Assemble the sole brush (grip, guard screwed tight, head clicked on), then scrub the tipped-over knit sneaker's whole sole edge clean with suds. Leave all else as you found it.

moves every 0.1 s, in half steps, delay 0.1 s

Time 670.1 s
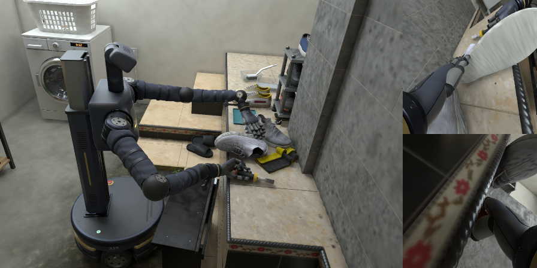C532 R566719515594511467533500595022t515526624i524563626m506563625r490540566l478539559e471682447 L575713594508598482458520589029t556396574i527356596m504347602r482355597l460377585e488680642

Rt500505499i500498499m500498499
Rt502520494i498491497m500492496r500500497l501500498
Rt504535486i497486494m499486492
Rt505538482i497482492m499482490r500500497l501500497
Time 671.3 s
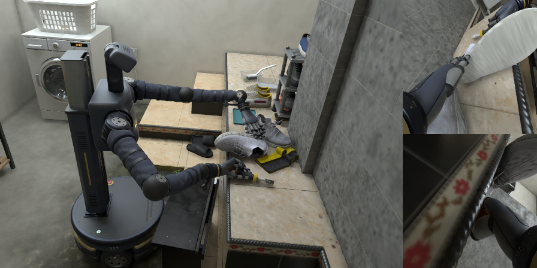C532 R566718515594510468533500595016t515530624i525560625m509561626r490540559l479540554e471682447 L575713594508598482458520588029t556396574i527357596m504347602r482355597l460377585e488680642

R500496500t506537483m496480489r500501499l500501498
R502490501
R502486501
R500484500m500482490r499501499
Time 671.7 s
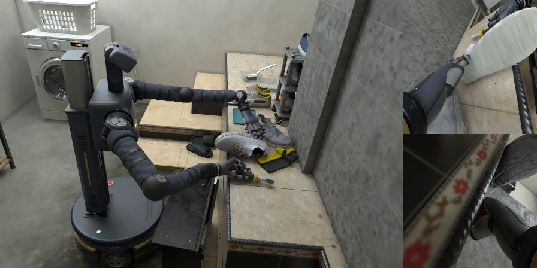C532 R566718515594511467533500594015t516530624i524560625m505560625r490541557l478541551e471681447 L575713594508598481458520588029t556396574i527356597m504347602r482355597l460377585e488680642

R500484500
R500484500 Li500502502
R500486500
R500490500
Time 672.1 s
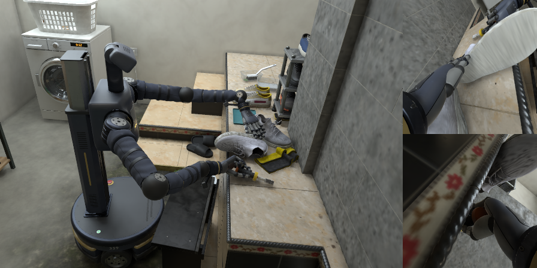C532 R566715515594511467533500594016t519529624i525560625m510560625r490542556l478541551e470680446 L575713594508598481458520588029t556396574i527356597m504347602r482355597l460377585e488680642

Rt501538482m495481490r500501499 Li499500500
hold
hold
Li500501500
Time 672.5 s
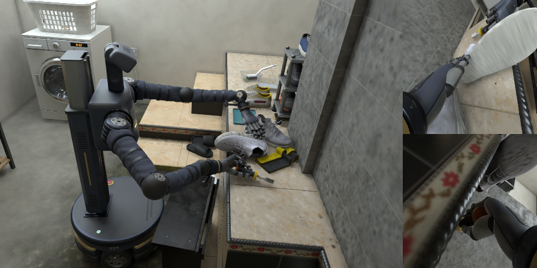C532 R566714515594511467533500594016t519529624i525560625m510560625r490543556l478541551e470680446 L575713594508598481458520588029t556396574i526356597m504347602r482355597l460377585e488681642

hold
R500496500 Li500501501
R500486500498502499500
R500470500
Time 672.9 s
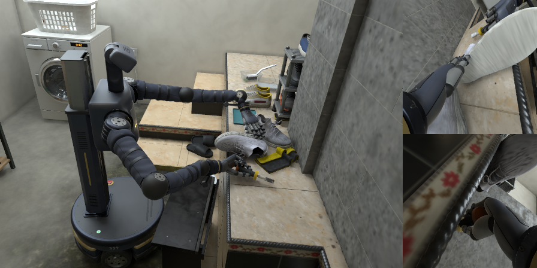C532 R566713515594511467533500594016t518529624i525560625m510560625r490543556l478541551e470679446 L575714594508598482458520589029t556396574i527356596m504347602r482355597l460377585e488680642

R501448498497500497500
R502426499499500498500 Li500501502
R501412502504500501500e495456490
R500404506512498508500e493450490
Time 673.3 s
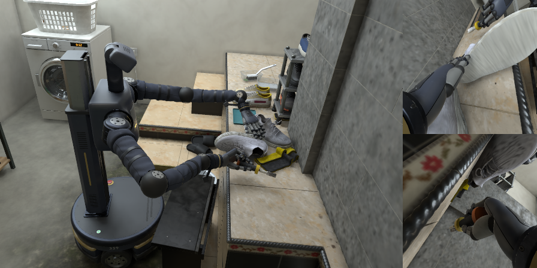C532 R566703515594509466534501594016t518529624i525560625m510560625r490543556l478541551e469675445 L575713594508598482458520589029t556396574i527356596m504347602r482355597l460377585e488680642

R502402513527494514500t501537483i496482493e492456491 Li500503503
R503408520539490517500e493462496 Li500504504e500500500
R502426523545488517500e496472499
R501442525549488518500 Li501500500
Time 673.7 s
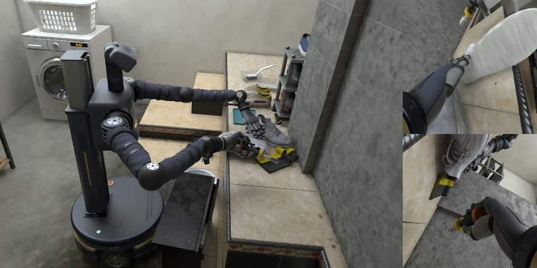C532 R567683518594523474530487595016t517530624i527560625m510561626r490543556l478541551e468666443 L575713594508598481458520588029t556396574i526357598m504347602r482355597l460377585e488680642

R499456525551488519500i494484493m495480488
R497468524549488516500
R498480522549488518500 Lt499500500i501500500
R498490520548488520500
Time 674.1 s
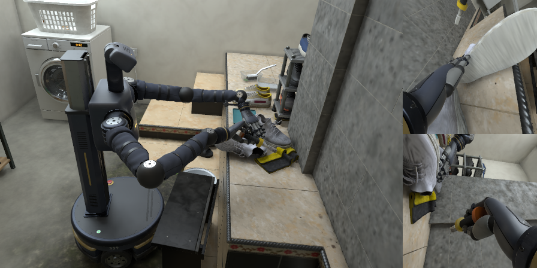C532 R566673524591542494526457586016t516530624i525560625m509561625r490543556l478541551e467664443 L575713594508598481458520588029t556396574i527356597m504347602r482355597l460377585e488680642

R499496518548488520500
R497502518548488522500 Li500501500
R496508515545488523500
R495510511545488525500 Lt499500500
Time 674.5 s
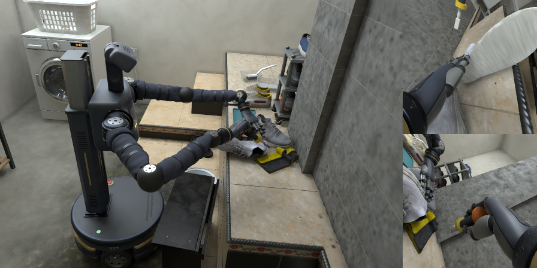C532 R565673530582554520528432568016t516530624i524560625m509561625r490543556l478541551e467668443 L575714594508598482458520588029t555396574i527356596m504347602r482355597l460377585e488680642

R493510509545488525500 Li500502502
R492508506544486527500t504537483i496482493m496480489 Lt501500500i500502502
R490506505544486527500 Lt502500500
R491502504544488527500
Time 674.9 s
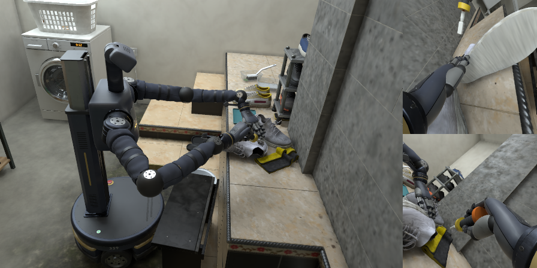C532 R563675533567558547538419546016t516529624i524560625m510561625r490543556l478541551e467674443 L575713594508598482458520589029t555396574i527357596m504347602r482355597l460377585e488680642

R489502501544486529500t504538482m494479488 Lt499500500
R490498497544486529500 Lt500500501
R489494495542486529500
R490492493542486529500m500482491
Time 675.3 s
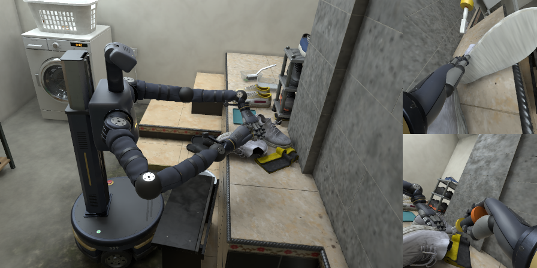C532 R561675534549551571552418523015t517530624i524560625m505560625r490543556l478541551e465676442 L575713594508598481458520588029t556396574i527357597m504347602r482355597l460377585e488680642

R489488488542484527500
R490486485544484527500 Lt499499500
R491484481544484529500t502537483i497481492m499482490
R491484481540484526500 Li500500502
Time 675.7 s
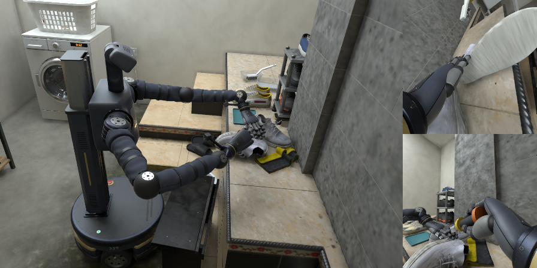C532 R558672532530532590568426504015t518530624i524561626m507560625r490543556l478541551e464675441 L575713594508598481458520588029t556396575i527357597m504347602r482355597l460377585e488680642

R492482479537486523500 Lt501500500
R493486481530488519500t501537483i496483493m495480489 Lt501500500i500500501
R496490486519492512500 Lt499500500i500502503
R496494491513496506500 Lt499500500i500504504
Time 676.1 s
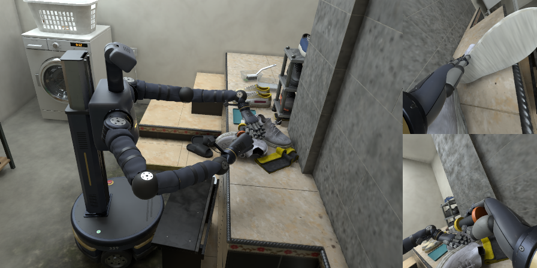C532 R555668528516510598580440494016t518530624i525560625m509560626r490543556l478541551e463674441 L575713594508598481458520588030t556396574i527356597m504347602r482355597l460377585e488680642

Rm500482490
Li501502502
Lt499500500i501499499
Rm496479489 Lt499499500
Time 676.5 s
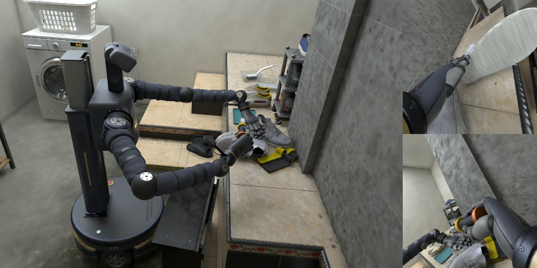C532 R555667527514505599582443492016t516530624i526560625m509561625r490543556l478541551e463674440 L575713594508598481458521588029t555396574i526357598m504347602r482355597l460377585e488680642

Lt500499500i501499499
Lt501500500i501499499
Rt505536483m503484491
Ri496482493m505487493
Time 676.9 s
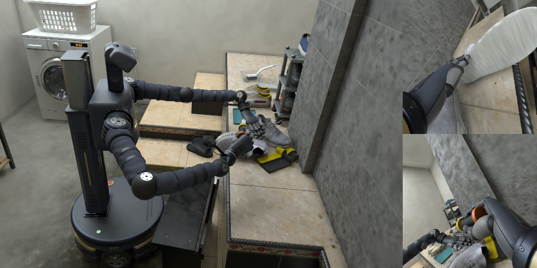C532 R555667527514505599582443492013t515531624i525560625m501557624r490543556l478541551e463674440 L575714594508598482458520588030t556396574i527355595m504347602r482355597l460377585e488680642

R503502503499498502500 Lt501500500i500501501
R512512510501498504500t503535483i494481492m501484491 L500500500
R524528519502498509500 L500502500t499500500
R537546531501496513500 L500504500t497499500i499501500
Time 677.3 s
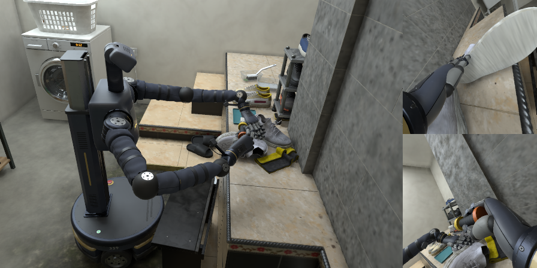C532 R556668528513505599582444493014t517531624i527561626m506559625r490543556l478541551e464675441 L575714594508598482458520589030t557396574i527355596m504347602r482355597l460377585e488680642

R547554540501496517500 Lt496499500
R550558543503496520500 L499504502t499500500i499503502
R550560543501494517500 L499504502i500502502
R547560540501494517500t503534484i496479491 L500504500t499500500i500504505
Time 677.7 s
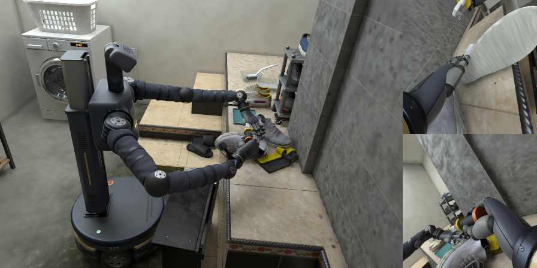C532 R565679536509505599589455495014t516531624i525561626m503559625r490543556l478541551e474678449 L575714594508598482458520589029t554396574i527356595m504347602r482355597l460377585e488681642

R538556536501496513500 L500504500t502500500
R523544523 Li500505505
R509534513500502500500 Lt501500501i500503503
R502528509501502496500 Li500502502
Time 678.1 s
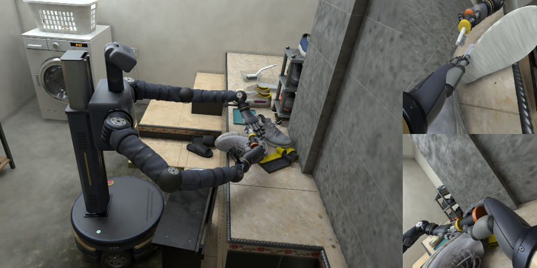C532 R573691543504505600593462498013t515531624i528559625m503559625r490543556l478541551e483682458 L575714594509598481458521588029t556396574i527356596m504347602r482355597l460377585e488681642

R500526506 Li500501502
R501518504 Lt499500500i500501502
R499510504499500498500 Lt500500501
R499506502 Li500503504
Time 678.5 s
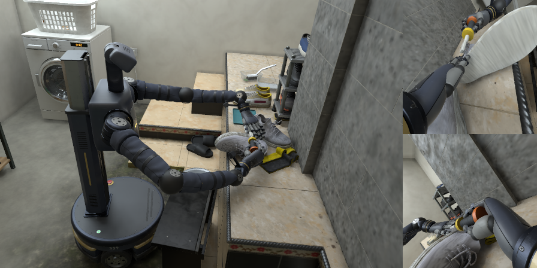C532 R573697545505504600592461497013t515531624i528559625m503559625r490543556l478541551e483686460 L575714594509598481458521588030t556396574i527355595m504347602r482355597l460377585e488681642

L500504500i500504505
Ri492480491m502483491 Lt501501500
Lt501500500
hold
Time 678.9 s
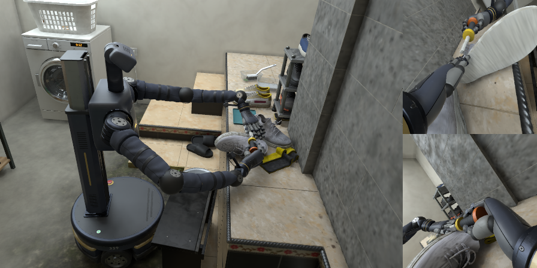C532 R573697545505505600591460497013t515531624i527560625m504559625r490543556l478541551e483686461 L575714594509598481458521588030t555396575i527356596m504347602r482355597l460377585e488681642

Li500504505
Rm497484492
Li500504504
Li500503503
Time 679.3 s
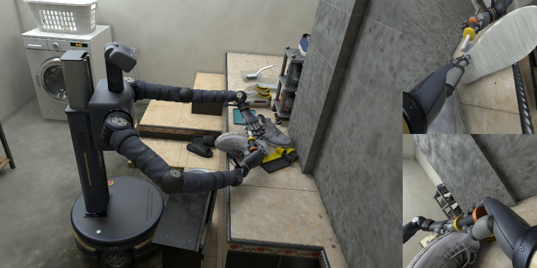C532 R573697545505505600592460497015t517530624i523562626m508559625r490543556l478541551e483686461 L575714594509598481458521588030t556396575i527356596m504347602r482355597l460377585e488681642

R502498501497500503500
R502496501493502504500 Lt499500500i500504505
R503496503490502505500
R503496505488500507500 Li499505505
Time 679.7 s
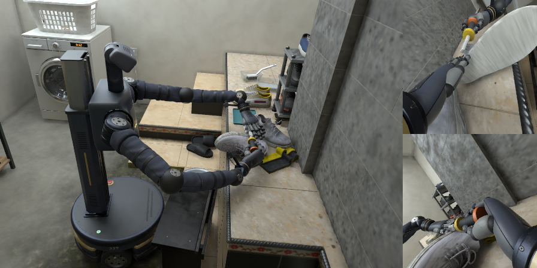C532 R573697545506507600592461498015t516530624i522562626m506559625r490543556l478541551e483685460 L575714594509598481458521588030t556396575i527356596m504347602r482355597l460377585e488681642

R503498503488500505500 Li500504504
R499498502493502504500 Lt499499499i500504504
R494500500495500505500t501535484i498476490m500485491 Li500505505
R488498497496500505500
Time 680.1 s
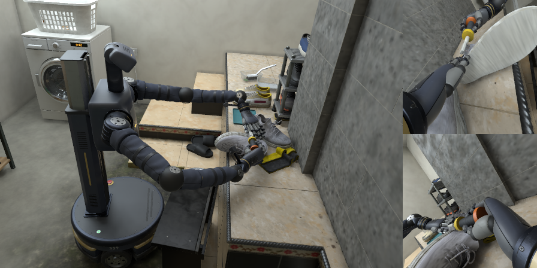C532 R574696546506514599594465499015t516531624i522563626m506558625r490543556l478541551e483681459 L575714594509598481458521588030t555396575i526356596m504347602r482355597l460377585e488681643

R483496495498500506500 Lt498499500
R478494496498500506500
R478494496 Lt499500500
R480496496t506535484
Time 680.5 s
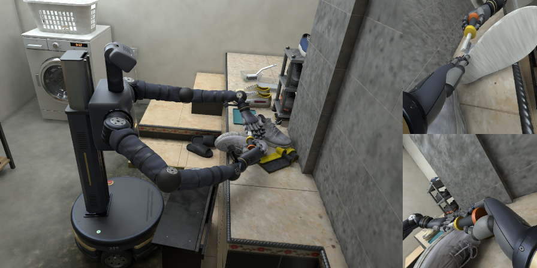C532 R570696545506515599595469499014t512531624i527560625m509560625r490543556l478541551e481680455 L575714594509598480458521588029t555396574i526357597m504347602r482355597l460377585e488681643

R483498495499500498500 Li500505506
R487498496t508535484 Lt498499500
Lt501500500i500505505
hold
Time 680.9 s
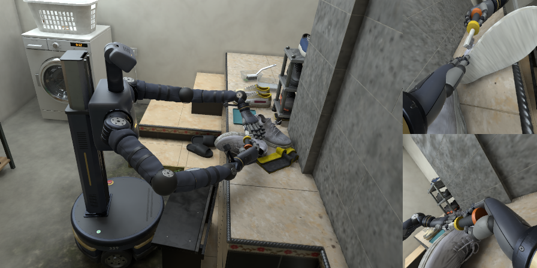C532 R567695544507515599595468498014t512531623i527560625m509560625r490543556l478541551e478681453 L575714594509598480458521588029t555396574i526357597m504347602r482355597l460377585e488681643

Rt509535484i493478490m496483491 Lt500500501
Lt499500500i500505505
Li500505506
Lt497499500i500506506
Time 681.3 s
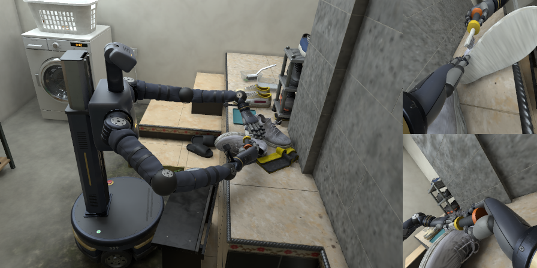C532 R566695544507515599595468498015t514531624i524561626m507559625r490543556l478541551e478680453 L575714594509598480458522588029t555396574i527357597m504347602r482355597l460377585e488681643

Lt503501500i500505506
Lt497499500i500505505
R499502502 Lt501500500
R501504502 Li500504505
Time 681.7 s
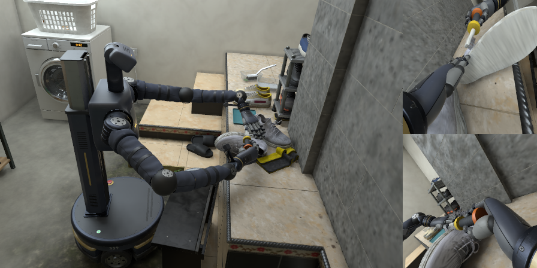C532 R566695544507515599595468499015t515530624i524562626m506559625r490543556l478541551e478680453 L575714594509598480458522588029t555396574i527357597m504347602r482355597l460377585e488681643

R503506503499498502500
R503508503 Li500504505
R501506502 Li500503504
R493504502498500499500t507536484i496475489m499486493
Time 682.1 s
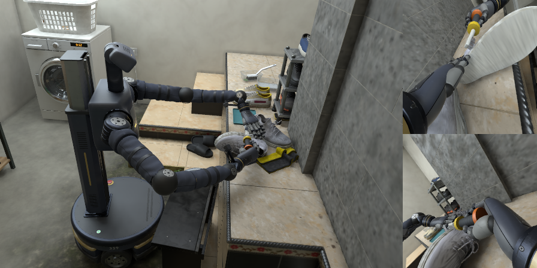C532 R567695544506515599595469499015t515530624i524562626m506558624r490543556l478541551e478681453 L575714594509598480458522588029t555396574i527357597m504347602r482355597l460377585e488681643

R484500499499502498500 Li500504504
R478498498500502494500
R474498497500502492500
R474498497500504492500 Li500503503
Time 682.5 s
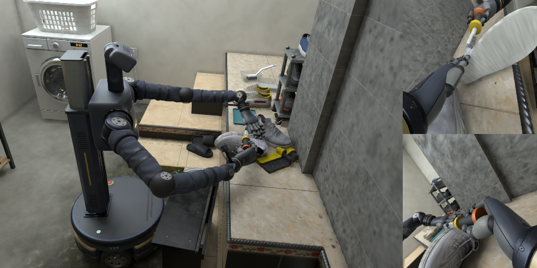C532 R564695544508515599594466497014t519531624i522563626m506557624r490543556l478541551e476683451 L575714594509598480458522588029t556396574i527357597m504347602r482355597l460377585e487681643

R474496497502504492500t502535484 Li500504504
R474496497502502492500
R476498495500502492500
R480498496500502494500t500535484m499489494 Li500504504
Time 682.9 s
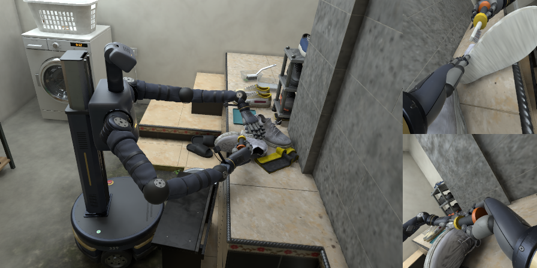C532 R559695543512512598592461493014t519531624i521563626m506556624r490543556l478541551e470688449 L575714594509598480458522588029t556396574i527357597m504347602r482355597l460377585e488681643

R484498499499502496500
hold
R498500501500498500500
hold
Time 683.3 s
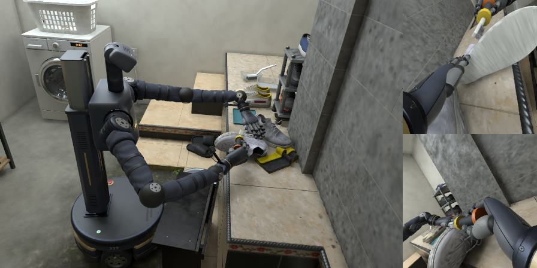C532 R556694542515512598590457491014t518531624i521563626m505556624r490543556l478541551e467691447 L575714594509598480458522588029t556396574i527357597m504347602r482355597l460377585e488681643

Rt500535484
hold
Lt499501501
hold
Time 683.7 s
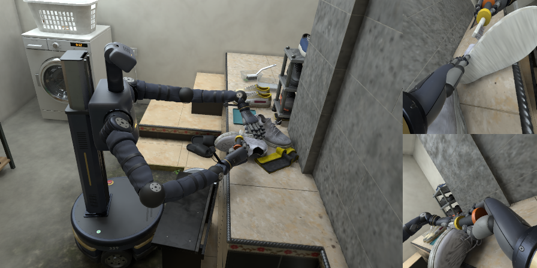C532 R556694542515511598590457491014t517531624i521563626m505556624r490543556l478541551e467691447 L575714594509598480458522588029t556396574i527357597m504347602r482355597l460377585e488681643

R496502501499500498500
R487504501500502494500t499535484 Lt499500500
R480506498501502490500 Lt497499500i500504505
R474508497502504486500
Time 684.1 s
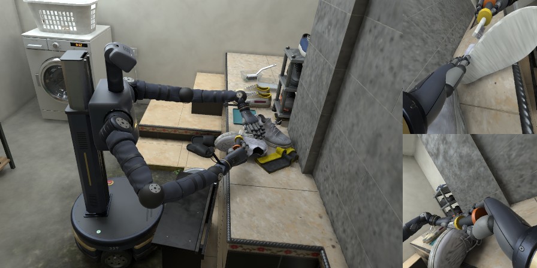C532 R555694542516510598589455490014t517531624i521563626m505557624r490543556l478541551e466692447 L575714594509598480458522588030t556397574i527357597m504347602r482355597l460377585e488681643

R470510497503506482500
R468510497504506480500e478522496
R468510497504506480500e481516494 Lt500500501i500504504
R468510497503506482500t498534484e483512495 Lt501500500
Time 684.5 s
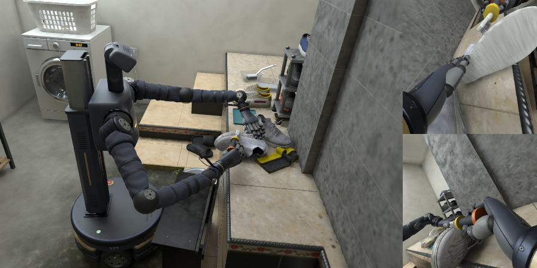C532 R549696541522504597582444484014t516531624i521563626m505557624r490543556l478541551e461698446 L575714594509598480458522588030t554396574i527356597m504347602r482355597l460377585e488681643

R468510497502506484500e482514497 Lt500499500
R468512497501506484500 Li499504505
R467514499502504480500 Lt500499500
R470516498504506478500 Lt501500500i499505505
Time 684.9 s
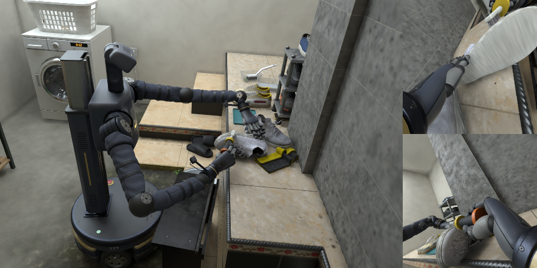C532 R542697540528498596572435477014t516531624i521563626m505557624r490543556l478541551e457702446 L575714594509598480458521588029t554396574i527356596m504347602r482355597l460377585e488681643

R471518498504506478500
R473518501502506480500 Li499504504
R473518501501506482500 Lt502501500i499504505
R477518500502504484500 Lt501501500
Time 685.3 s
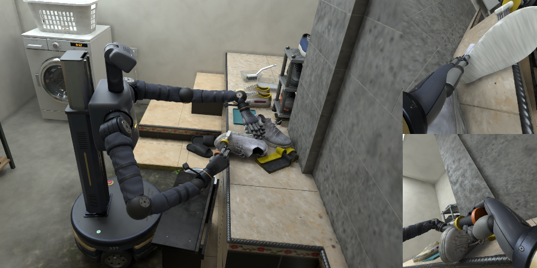C532 R536700539533488594559425470014t515531624i521563626m505557624r490543556l478541551e455707447 L575714594509598480458521588029t555396574i527356596m504347602r482355597l460377585e488681642

R484514499501502490500 Li499505505
hold
R498504501 Lt501501500
Lt502501500
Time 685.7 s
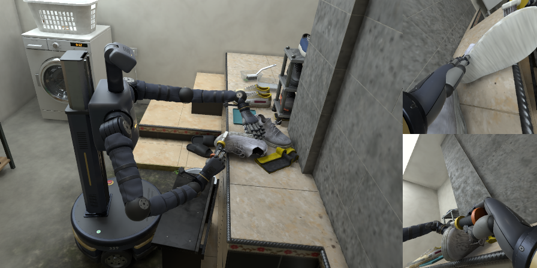C532 R532702538535483592552421466014t514531624i521563626m505558624r490543556l478541551e453710449 L575714594509598480458521588030t556396574i527356596m504347602r482355597l460377585e488681642

Lt503501500i499505506
Rt499533485i498473488m501488494 Lt504501500
hold
R499504504497500497500 Lt501500500
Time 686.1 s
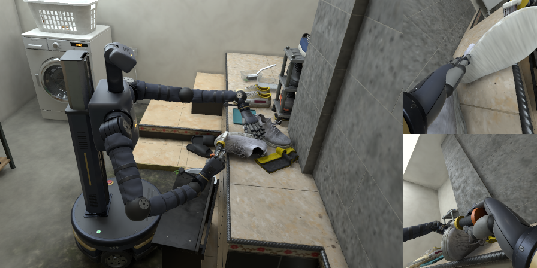C532 R532702538535483592552421466014t512532623i524563626m506558625r490543556l478541551e453710449 L575714594509598480458521588031t558397574i527356597m504347602r482355597l460377585e488681642

R495510505498502493500t502532486i495475489 Lt499499500
R490516505499502487500 Lt497499500i499505505
R486520506501504482500 Lt496499501
R484524506502506480500t505531486m499486493 Lt499500500
